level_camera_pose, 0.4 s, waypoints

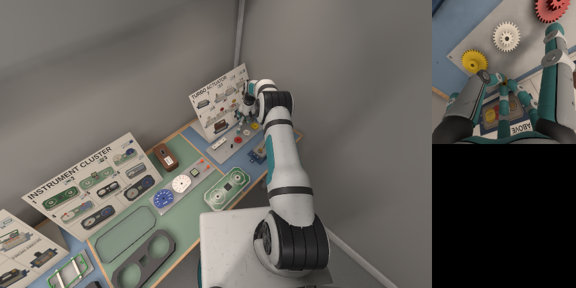R 178 869 766, 0 100 0, -69 0 72, 7, tips 0 -11 145, 100 -32 140, 7 10 146, -7 9 146, -100 -33 139. Camera 1763, 0 83 56, 100 0 0
R545717441500600500431500572007t500500500i500500500m500500500r500500500l500500500

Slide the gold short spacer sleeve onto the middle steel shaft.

R549700434500600500431500572000t500508495i494501503m495494496r505494496l509503505
